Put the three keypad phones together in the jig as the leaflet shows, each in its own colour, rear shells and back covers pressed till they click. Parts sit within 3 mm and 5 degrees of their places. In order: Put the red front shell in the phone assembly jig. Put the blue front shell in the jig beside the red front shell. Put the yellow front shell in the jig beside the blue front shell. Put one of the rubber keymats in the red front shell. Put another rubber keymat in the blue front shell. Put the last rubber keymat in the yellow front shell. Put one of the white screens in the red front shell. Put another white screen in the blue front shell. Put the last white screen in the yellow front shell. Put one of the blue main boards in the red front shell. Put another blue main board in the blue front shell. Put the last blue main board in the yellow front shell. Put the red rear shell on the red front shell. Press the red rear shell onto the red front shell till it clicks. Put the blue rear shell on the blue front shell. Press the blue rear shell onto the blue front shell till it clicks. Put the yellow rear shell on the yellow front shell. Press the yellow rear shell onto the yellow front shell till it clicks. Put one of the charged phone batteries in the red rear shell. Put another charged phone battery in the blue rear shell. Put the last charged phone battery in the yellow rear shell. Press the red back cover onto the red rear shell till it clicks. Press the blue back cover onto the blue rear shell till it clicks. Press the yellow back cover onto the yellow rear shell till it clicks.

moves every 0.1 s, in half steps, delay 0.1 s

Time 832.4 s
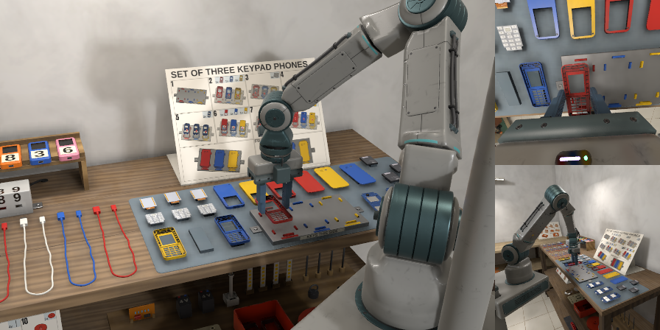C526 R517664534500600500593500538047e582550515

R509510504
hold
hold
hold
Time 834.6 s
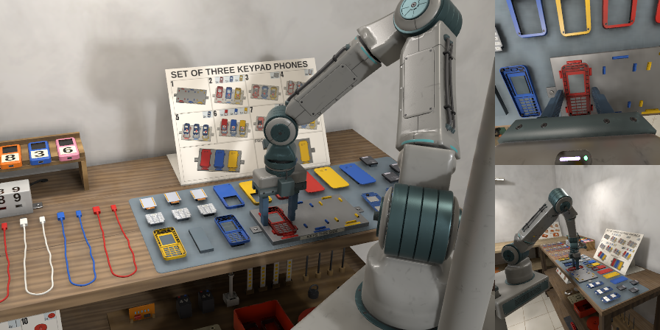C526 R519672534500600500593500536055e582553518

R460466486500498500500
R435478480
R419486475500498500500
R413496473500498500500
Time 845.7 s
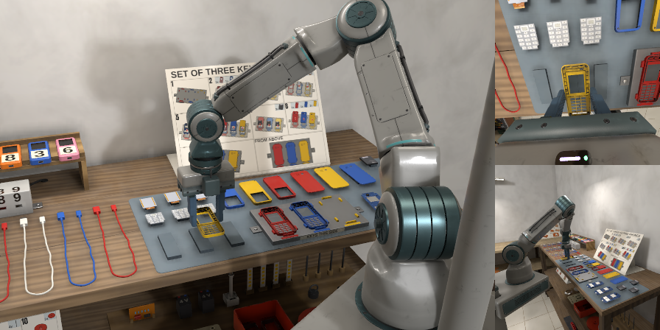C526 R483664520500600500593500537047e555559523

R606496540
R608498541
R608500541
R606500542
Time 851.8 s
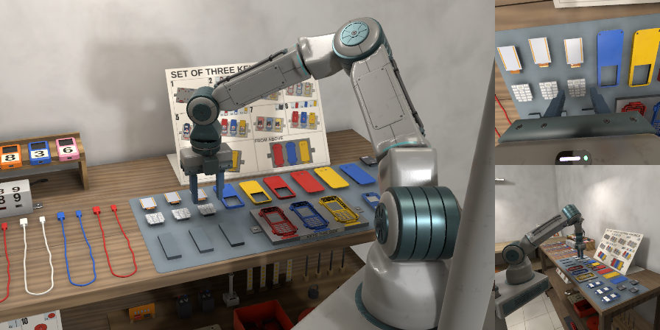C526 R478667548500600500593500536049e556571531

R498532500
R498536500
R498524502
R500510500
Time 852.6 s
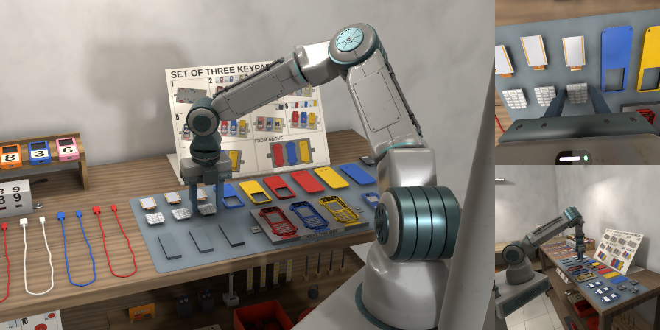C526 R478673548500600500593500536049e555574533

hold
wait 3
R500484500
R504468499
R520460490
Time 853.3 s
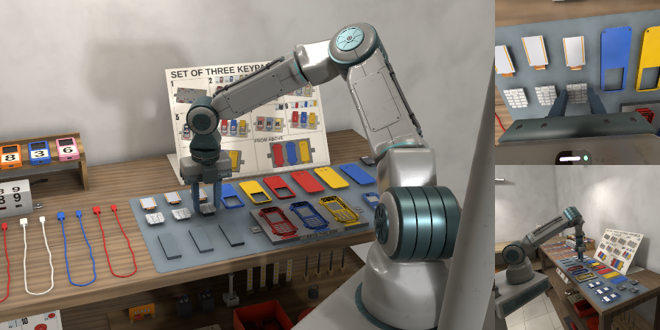C526 R478672548500600500593500536038e555574533

R541462479
R565470469
R580480462
R590490456
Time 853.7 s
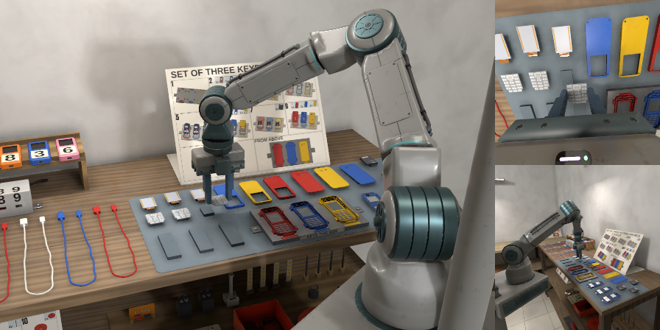C526 R487665543500600501593500536038e562567529

R592496456
R592500456
R592504456
R585508459498498500500
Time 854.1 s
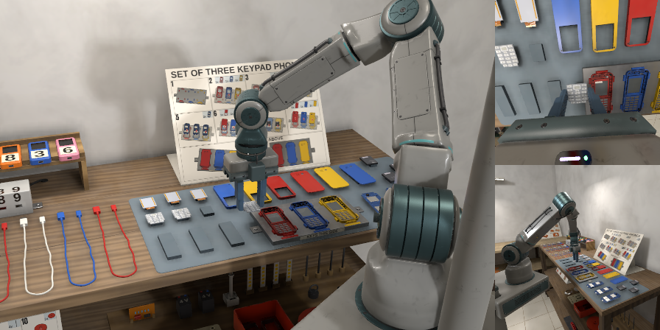C526 R505664535500600501593500536038e576558523

R576512463
R560514471
R543514478
R523512488
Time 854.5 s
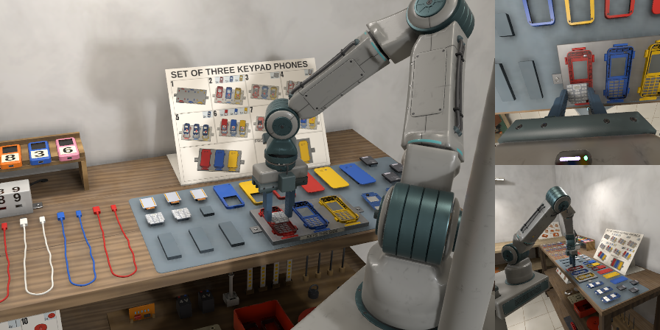C526 R520667528500600500593500537038e586552516

R507510497
R500506500
R500502500
hold
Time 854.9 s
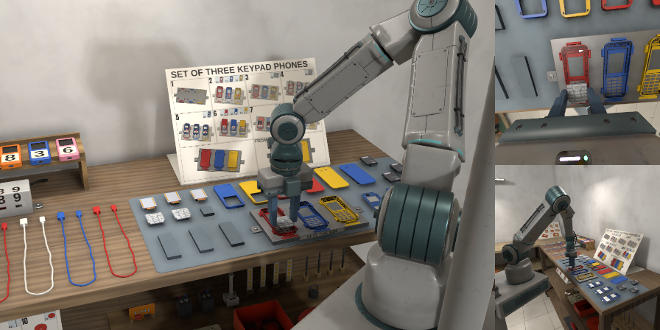C526 R521668527500600500593500537038e587552516

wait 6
R500508500
R500514500
R500514500
R500508500
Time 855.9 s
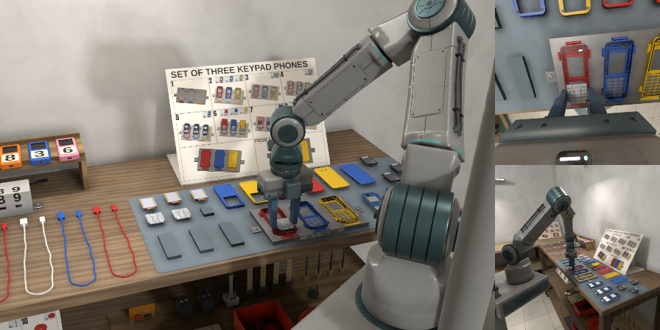C526 R521670527500600500593500537038e587553517

hold
R500502500500500500507
hold
hold
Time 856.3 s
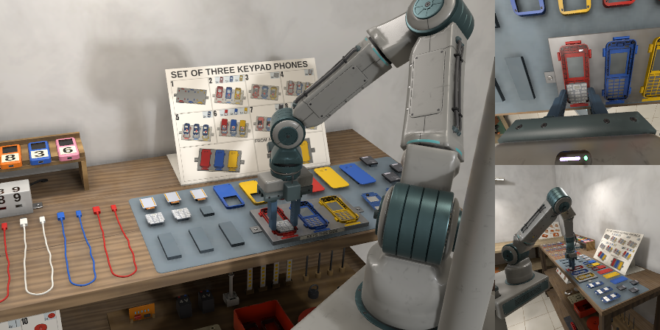C526 R521671527500600500593500537045e587554517

hold
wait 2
R500484500
R498470500
R478462506
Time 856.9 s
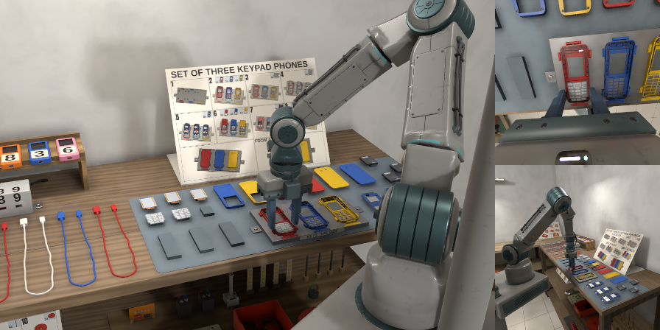C526 R521669527500600500593500537045e587553517

R453468511500500500503
R425476520
R410484524
R401490526
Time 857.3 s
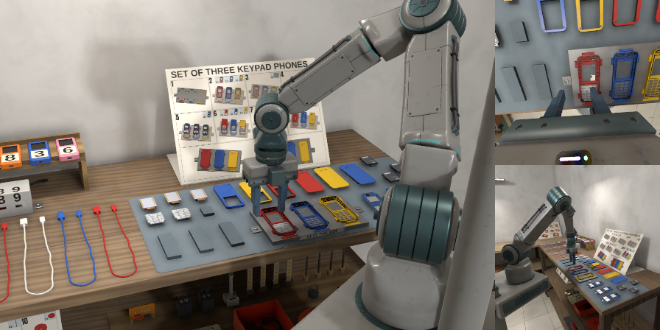C526 R511663530500600500593500537048e583553517

R399496526
R401500526
R401502526
R401504528
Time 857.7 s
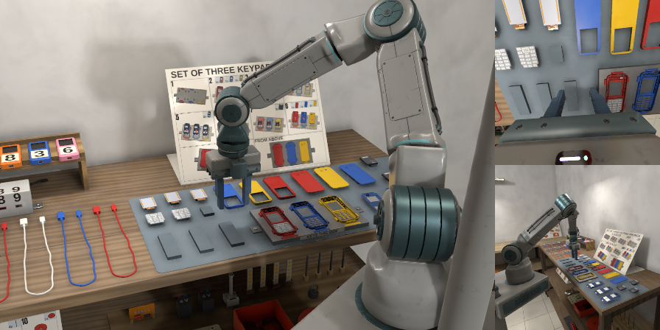C526 R491662535501600500593500537048e569559524

R401508526
R408510525
R417512521
R435514518
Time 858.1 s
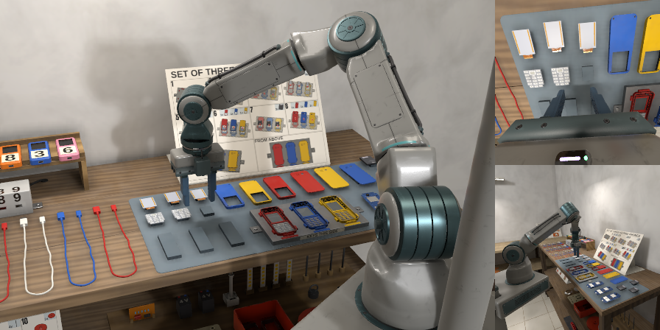C526 R472664540501600499593500537048e553568529

R453514513
R476512508
R491510502
hold
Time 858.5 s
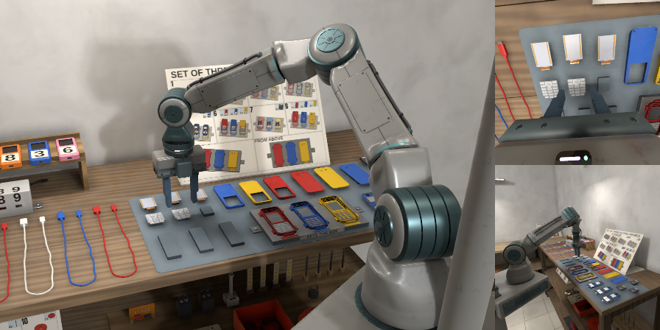C526 R464667542501600500593500537048e544574530

R500502500
hold
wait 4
R500516500
R498532500
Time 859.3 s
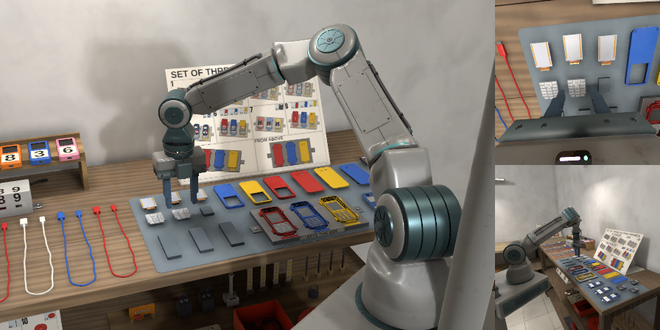C526 R464667542500600500593500537048e544574530

R498536500
R500524500
R502512500
hold
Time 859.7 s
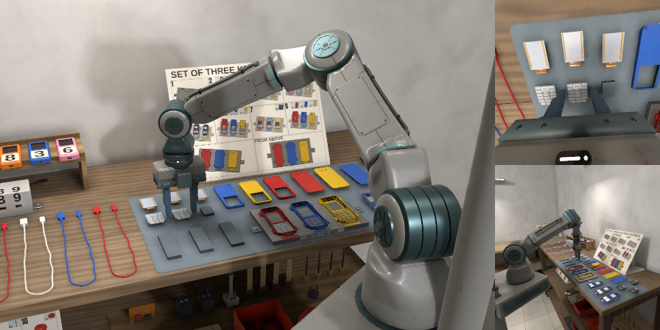C526 R463673542500600500593500537048e543577532

hold
R500498500500500500488
hold
hold
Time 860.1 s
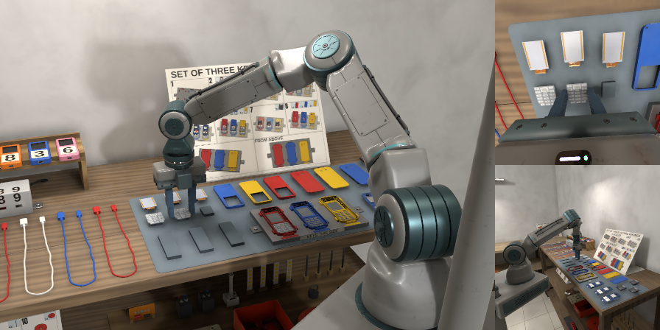C526 R463673542500600500593500537038e543578532

R500500500
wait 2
R500484500
R504468499
R525460497
R552464494
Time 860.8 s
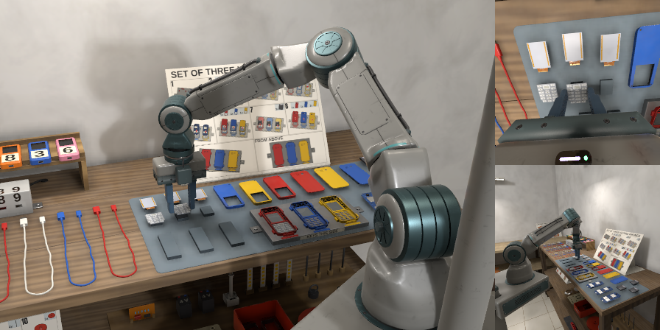C526 R463670542500600500593500537038e543576531

R581470491
R600478488
R610488488
R612492487500500500500
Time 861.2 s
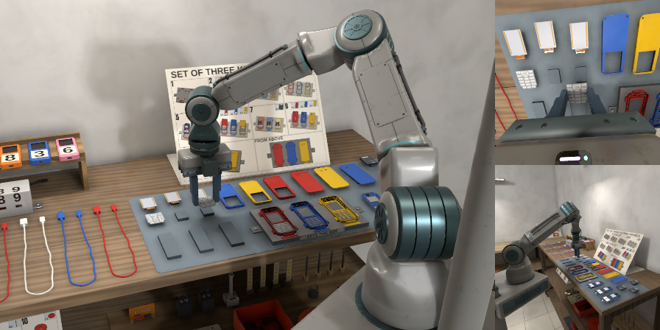C526 R481664540500600500593500537038e556567529

R612496487
R612498487
R610502488
R610502488
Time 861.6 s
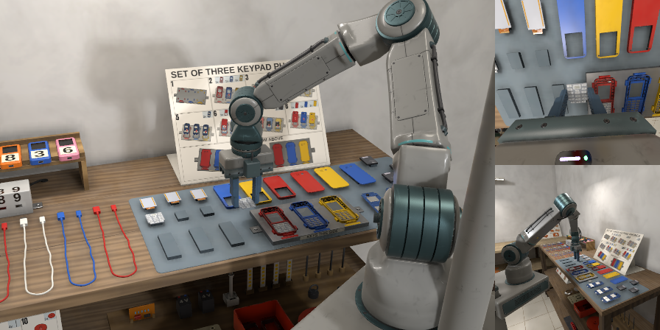C526 R503663538500600500593500537038e575559524

R610504486
R610508486
R604510489
R594512489
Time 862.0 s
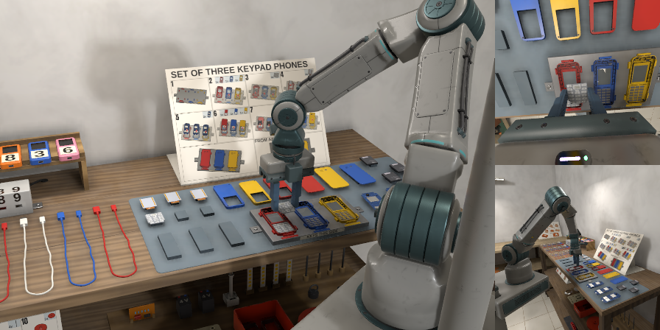C526 R525665535500600500593500537038e591553516

R575514492
R556514492
R529512497
R510510500
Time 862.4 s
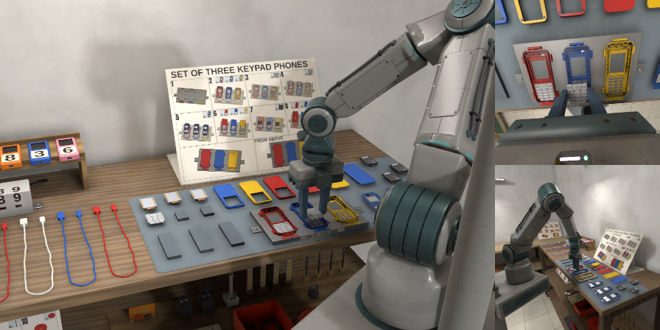C526 R539667534500600500593500537038e601551509

R500506500
hold
hold
hold
hold
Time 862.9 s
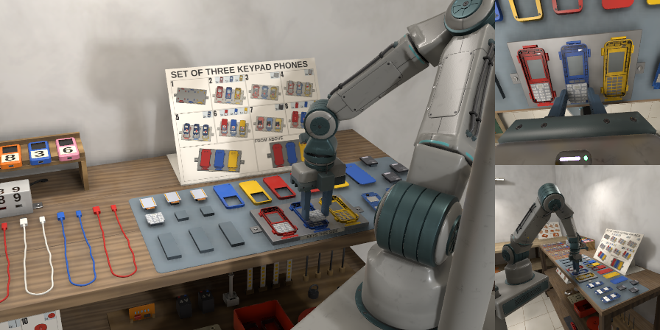C526 R539668534500600500593500537038e602552509

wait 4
R500508500
R500514500
R500516500
R500510500
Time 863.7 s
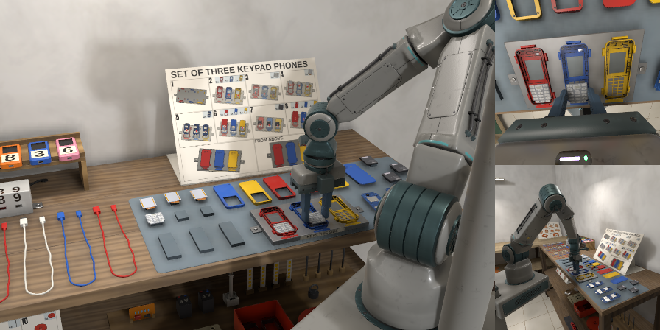C526 R539670534500600500593500537038e601553510

hold
R502502500500500500507
hold
hold
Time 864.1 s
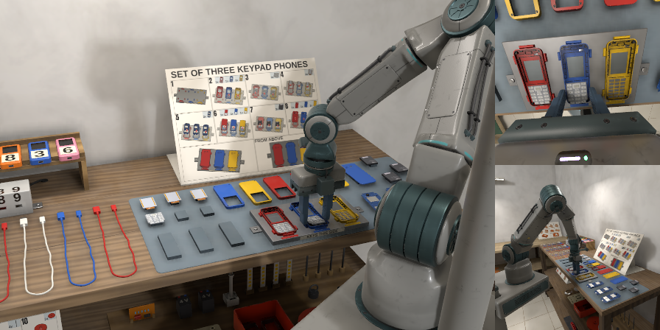C526 R540671534500600500593500537045e601553511

R500500500
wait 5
R500498502
R502496502500500500468
R502498502
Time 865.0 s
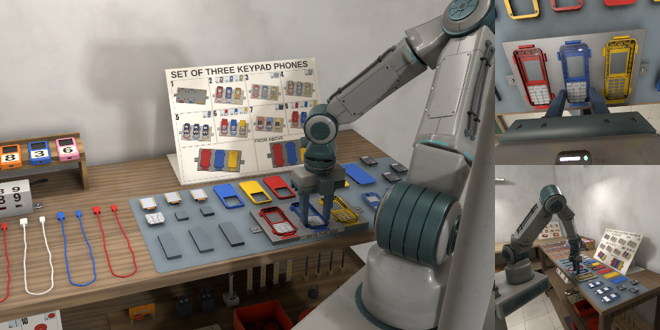C526 R540671534500600500593500537043e601553511

R500502500
R498506500
R500508500
R504506499
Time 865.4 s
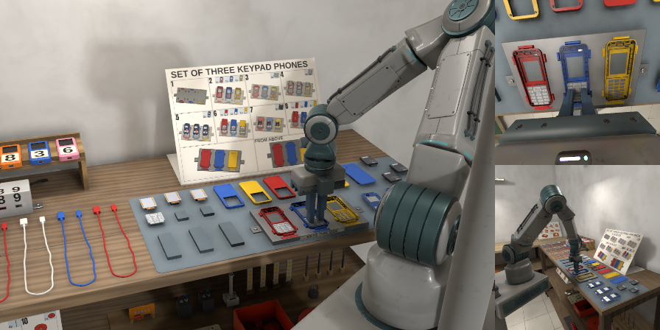C526 R540671534500600500593500537013e601553511

R507504497
R509502498
R509502496
hold
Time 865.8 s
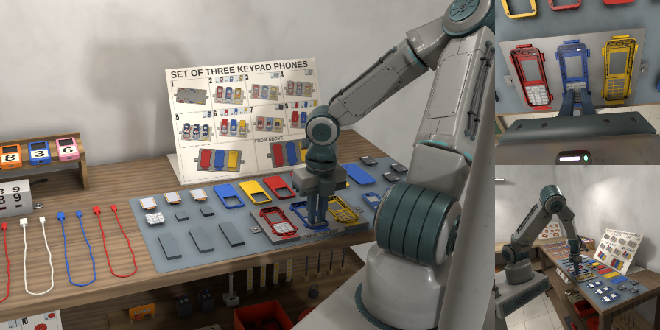C526 R540672534500600500593500537014e602554511

R504500499
R500496500
R496490501
hold
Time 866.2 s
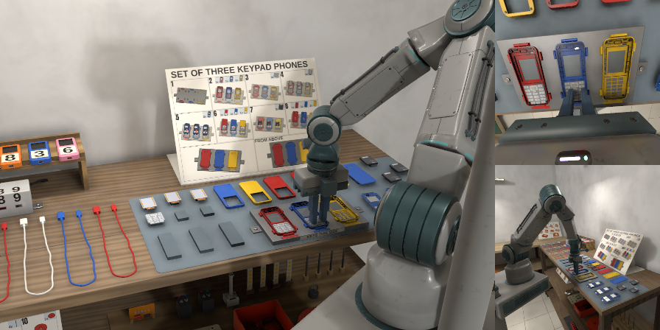C526 R541671534500600500593500537013e602553511

R498496502500500500532
hold
hold
hold
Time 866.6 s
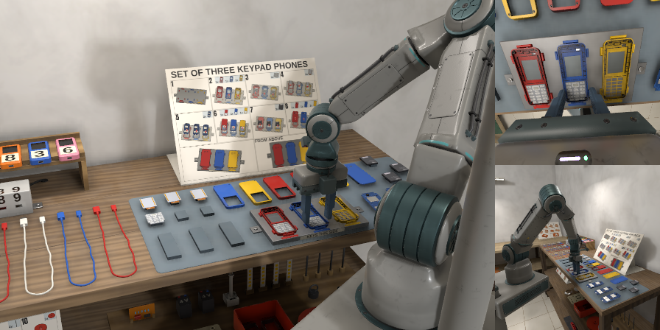C526 R541670534500600500593500537045e602553510

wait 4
R496500499
R494500501500500500468
hold
R498504502
R500506500
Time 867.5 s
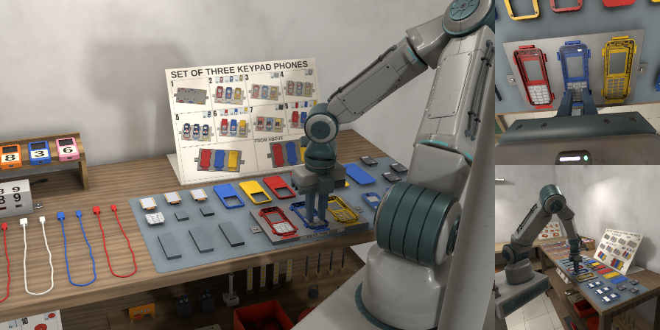C526 R540670534500600500593500537013e602553511

R500508500
R498506502
R495504503
R493502505
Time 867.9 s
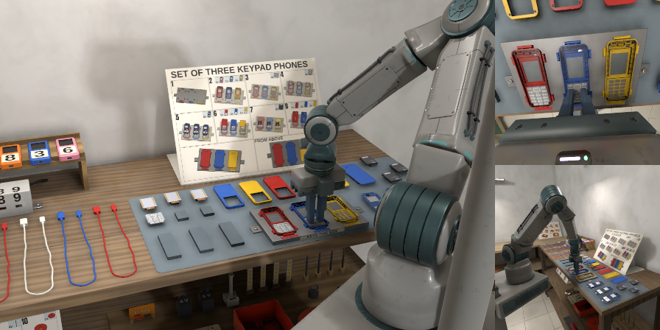C526 R540672534500600500593500537013e601554512

R493502503
hold
R496500501
R498496500
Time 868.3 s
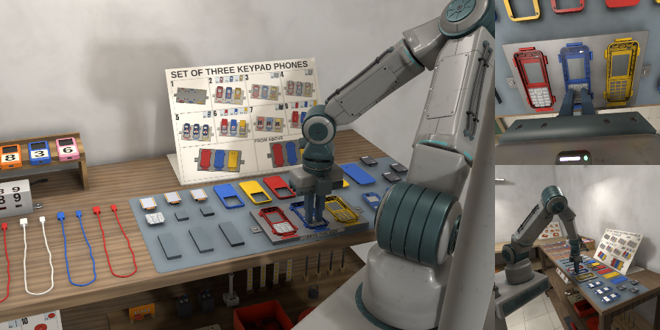C526 R539672535500600500593500537013e601554513

R502490498
hold
R502496498500500500532
R500500500
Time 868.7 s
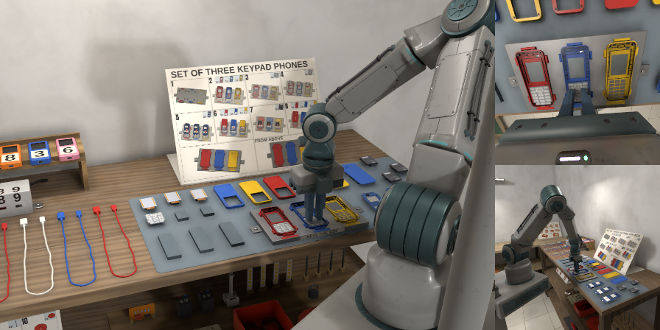C526 R539670534500600500593500537013e601553511

hold
hold
hold
hold
hold
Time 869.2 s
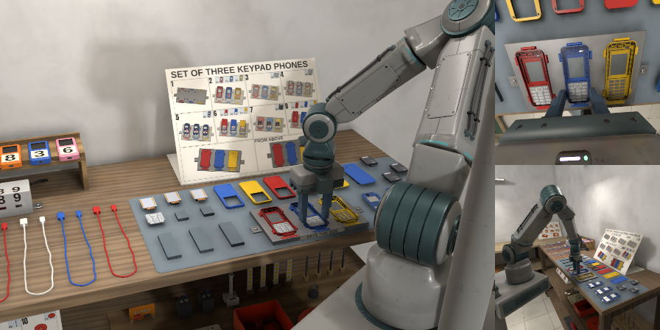C526 R539670534500600500593500537045e601553511

hold
R502500498
R504500499500500500468
R502502498
R500504500
R500506500
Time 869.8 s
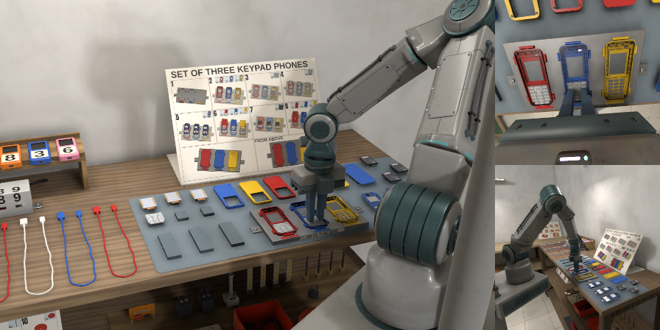C526 R539671534500600500593500537013e601553511

R500508500
R503506496
R501504494
R503502493
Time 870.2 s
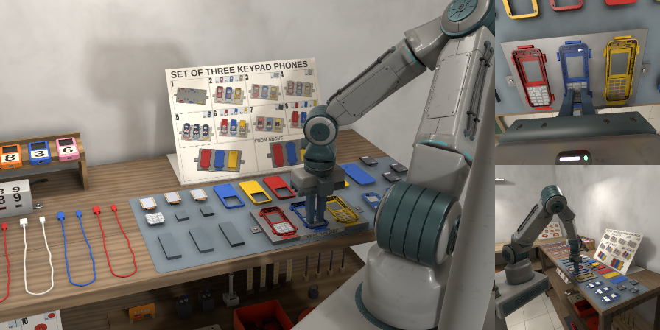C526 R540672534500600500593500537013e601554512

R504502491
hold
R501500494
R500496500
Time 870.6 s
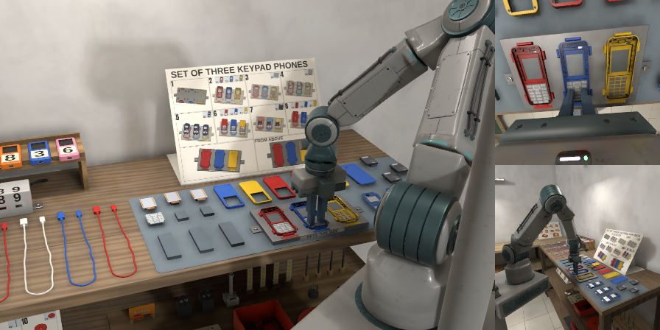C526 R540672533500600500593500537013e601553511

R499490504
hold
R500496502500500500532
hold
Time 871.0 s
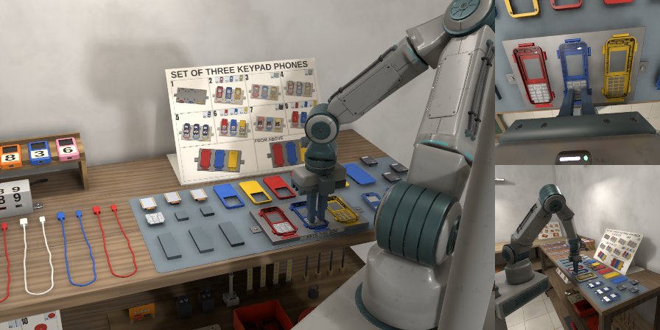C526 R540670533500600500593500537013e602553511

hold
hold
hold
hold
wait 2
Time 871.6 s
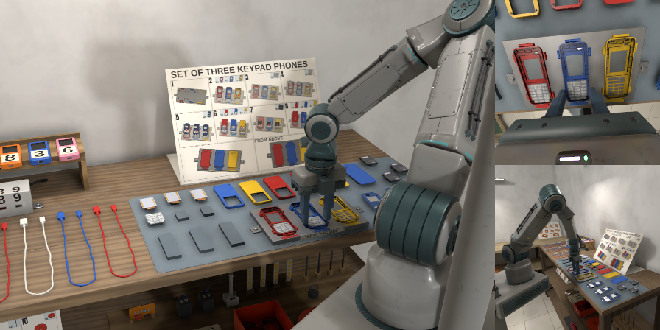C526 R540670533500600500593500537045e602553511

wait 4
R500484500
R494470501
R471464501
R442470503500500500503
R411480506
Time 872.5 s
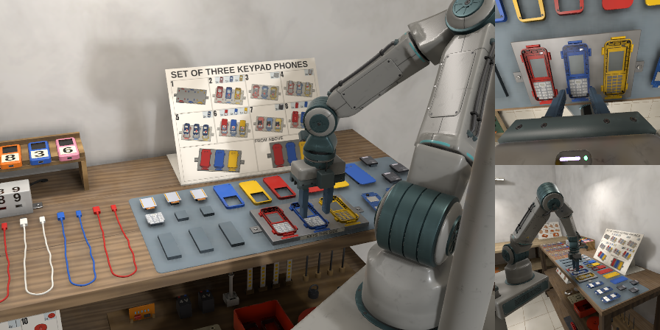C526 R539667533500600500593500537045e601551509

R393486504
R385492503
R385494505
R385498505
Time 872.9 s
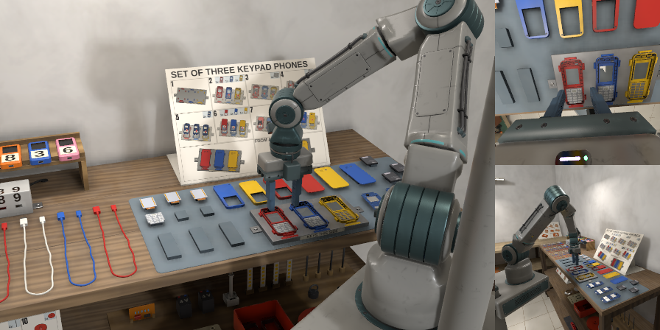C526 R518662534500600500593500537048e588553516

R385498505
R385500505
R385502505
R385504503
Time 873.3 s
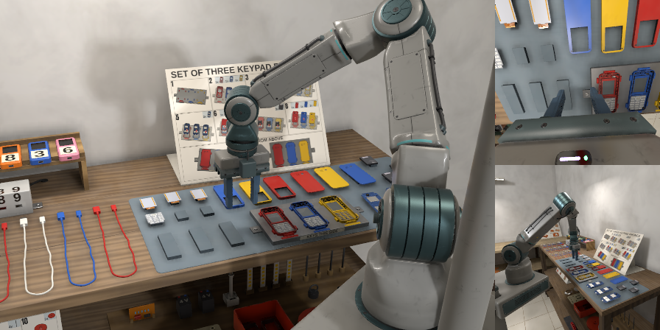C526 R495662535500600500593500537048e570558524

R385504503
R385506505
R387508505
R395510505
